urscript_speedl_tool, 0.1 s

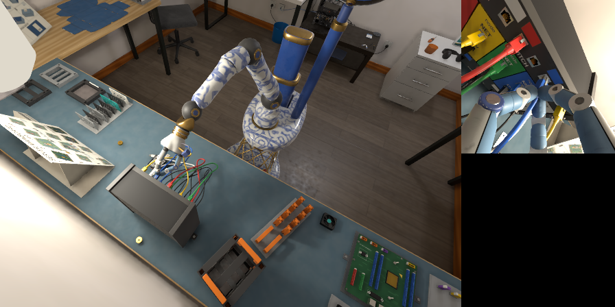R -213 718 353, -45 53 -72, -88 -42 23, 2, tips 0 -9 146, 7 4 146, -8 6 146. Base. Camera 953, 6 85 52, 100 -7 0

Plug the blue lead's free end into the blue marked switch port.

speedl(in_tool([0.008, 0.005, 0.020, 0.00, 0.00, 0.00]), a=5)
rq_move(238)
set_thumb([0.000, 0.000, 0.000])
set_index([0.000, 0.000, 0.000])
set_middle([0.000, 0.000, 0.000])
set_base([0.000, 0.000, 0.00])
